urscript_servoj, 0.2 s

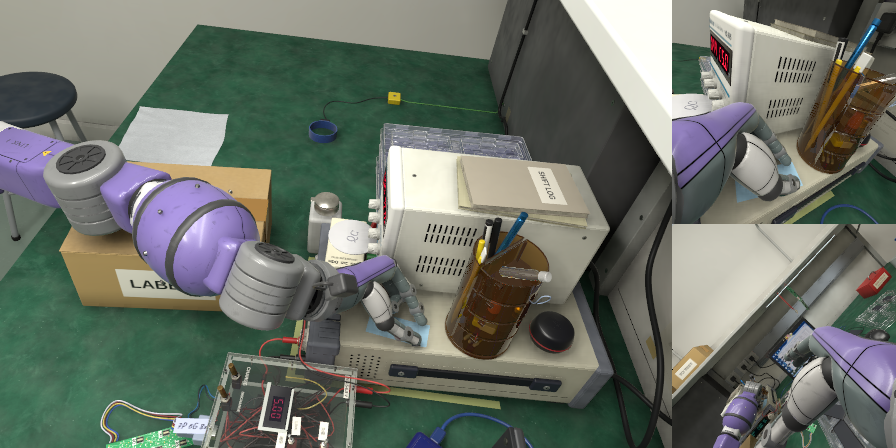R joints 94 26 7 130 -101 80 -91, 483 -86 1054, -3 100 -7, 99 4 12, 96, tips 15 -12 123, 21 106 124, 4 106 125, -13 107 122. L joints 143 30 -98 23 42 -77 134, 764 557 875, 63 39 -67, 52 -86 -2, 8, tips 16 -28 125, 16 -59 127, 7 -44 64, -10 -42 57. Torso joints 149. Camera 966 211 1385, -53 51 -68, 63 77 8
servoj([1.6358, 0.4529, 0.1140, 2.2675, -1.7671, 1.3888, -1.5949]) # right
rq_move(0) # right
set_thumb([0.015, -0.012, 0.123]) # right
set_index([0.021, 0.106, 0.124]) # right
set_middle([0.004, 0.106, 0.125]) # right
set_ring([-0.013, 0.107, 0.122]) # right
servoj([2.4943, 0.5164, -1.7181, 0.3937, 0.7248, -1.3388, 2.3325]) # left
rq_move(234) # left
set_thumb([0.016, -0.028, 0.125]) # left
set_index([0.016, -0.059, 0.127]) # left
set_middle([0.007, -0.044, 0.064]) # left
set_ring([-0.010, -0.042, 0.057]) # left
set_torso([0.149])

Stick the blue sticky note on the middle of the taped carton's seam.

servoj([1.6343, 0.4532, 0.1152, 2.2676, -1.7663, 1.3886, -1.5959]) # right
servoj([2.5007, 0.5088, -1.7161, 0.3812, 0.7224, -1.3356, 2.3229]) # left
rq_move(255) # left
set_thumb([0.017, -0.044, 0.121]) # left
set_index([0.019, -0.041, 0.120]) # left
set_middle([0.007, -0.045, 0.063]) # left
set_ring([-0.010, -0.043, 0.056]) # left
